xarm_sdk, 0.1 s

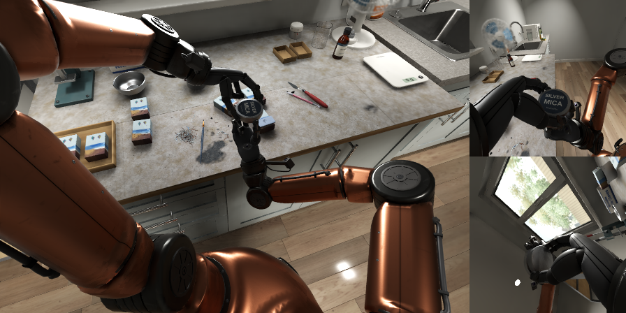R 379 169 217, 0 1 100, 57 82 -1, 48, tips 12 10 105, 20 70 105, 5 71 106, -9 34 53. L 381 175 232, -23 -64 -73, -94 33 0, 54, tips 13 -7 105, 20 -74 105, 6 -71 105, -9 -36 47. Camera 45 33 568, 51 26 -82, 46 -89 0
right.set_servo_cartesian([379.4, 169.3, 217.2, -0.4, -0.4, -34.6])
right.set_gripper_position(511)
right.move_thumb(12.3, 9.5, 104.7)
right.move_index(19.9, 70.2, 105.3)
right.move_middle(5.4, 70.9, 105.5)
right.move_ring(-8.6, 34.1, 53.1)
left.set_servo_cartesian([381.1, 174.6, 231.6, 179.9, -42.7, -109.4])
left.set_gripper_position(564)
left.move_thumb(12.8, -6.7, 104.5)
left.move_index(20.0, -74.5, 105.3)
left.move_middle(5.6, -71.2, 105.0)
left.move_ring(-8.6, -36.3, 47.2)

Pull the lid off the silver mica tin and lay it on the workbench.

right.set_servo_cartesian([379.3, 169.1, 217.5, -0.3, -0.4, -34.6])
right.set_gripper_position(585)
right.move_thumb(12.3, 5.0, 104.6)
right.move_index(19.9, 74.3, 105.3)
right.move_middle(5.4, 74.9, 105.4)
right.move_ring(-8.6, 34.1, 53.8)
left.set_servo_cartesian([381.2, 174.9, 231.7, 179.9, -42.7, -109.4])
left.set_gripper_position(407)
left.move_thumb(11.9, -17.8, 103.7)
left.move_index(19.0, -68.3, 105.6)
left.move_middle(5.5, -67.3, 104.0)
left.move_ring(-8.6, -36.4, 47.2)
